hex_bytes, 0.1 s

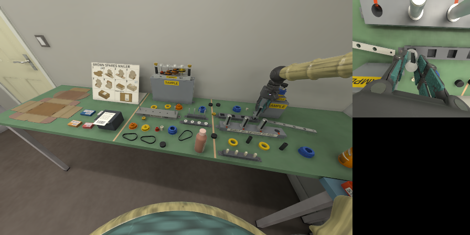R 576 473 655, 0 100 0, -90 0 43, 27. Base. Camera 1455, 0 65 76, 100 0 0

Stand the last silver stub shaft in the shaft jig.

8267D277A7FB8087E3CDF800800800
